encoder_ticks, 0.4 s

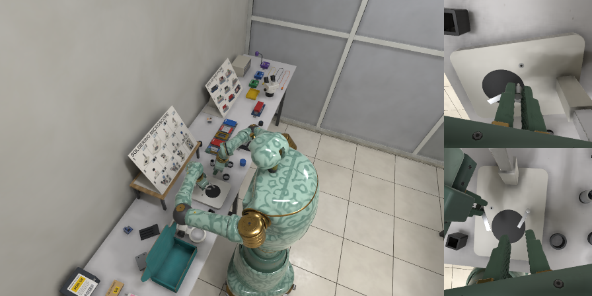R joints 57 40 -60 134 100 -130 -73, 393 -140 182, 29 8 -95, 29 -96 0, 22. L joints 83 7 -95 83 109 -88 -10, 439 -53 106, -8 -16 -98, 93 -37 -1, 11. Torso joints 340. Base. Camera -8 718 1443, 26 -61 -75, -92 -40 1
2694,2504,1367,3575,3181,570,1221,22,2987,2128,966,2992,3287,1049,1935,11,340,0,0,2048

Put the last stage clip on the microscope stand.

2694,2504,1367,3575,3180,570,1221,22,2923,2110,956,2932,3219,1098,1889,0,340,0,0,2048
